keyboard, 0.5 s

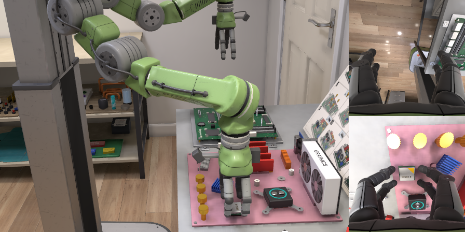R 110 559 769, 0 100 1, -1 -1 100, 48, tips 18 -32 146, 18 32 147, -18 32 147, -18 -32 147. L 174 419 1533, 0 100 0, 6 0 -100, 126, tips 18 74 147, 18 -74 147, -18 -74 147, -18 74 147. Base. Camera 588, -2 41 91, 100 4 0

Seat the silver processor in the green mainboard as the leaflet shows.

R> f2 x8 thumb 0 4 0 index 0 -5 0 middle 0 -5 0 ring 0 5 0
